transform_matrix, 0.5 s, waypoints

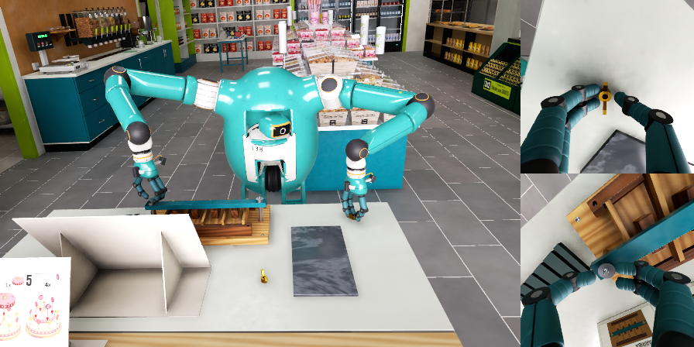R 391 -392 113, 0 0 -100, 50 87 0, 24, tips 0 -23 130, 12 18 131, -12 18 130. L 351 289 18, 0 1 -100, 88 47 0, 20, tips 0 19 145, 12 -19 146, -12 -18 146. Base. Camera 1518 65 696, -91 -7 -40, -5 100 -5
right matrix: -0.866 0.500 0.001 0.391 0.500 0.866 0.000 -0.392 -0.001 0.000 -1.000 0.113; gripper: 0.024; thumb: 0.000 -0.023 0.130; index: 0.012 0.018 0.131; middle: -0.012 0.018 0.130
left matrix: -0.472 0.882 0.000 0.351 0.882 0.472 0.010 0.289 0.009 0.005 -1.000 0.018; gripper: 0.020; thumb: 0.000 0.019 0.145; index: 0.012 -0.019 0.146; middle: -0.012 -0.018 0.146
base: 0.000 0.000 0.000

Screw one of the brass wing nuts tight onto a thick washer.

right matrix: -0.866 0.500 -0.002 0.435 0.500 0.866 0.012 -0.339 0.008 0.010 -1.000 0.171; gripper: 0.036; thumb: 0.000 -0.028 0.130; index: 0.012 0.025 0.131; middle: -0.012 0.026 0.130
left matrix: -0.476 0.880 0.010 0.351 0.880 0.476 0.004 0.289 -0.001 0.010 -1.000 0.015; gripper: 0.006; thumb: 0.000 0.012 0.145; index: 0.012 -0.012 0.146; middle: -0.012 -0.011 0.146
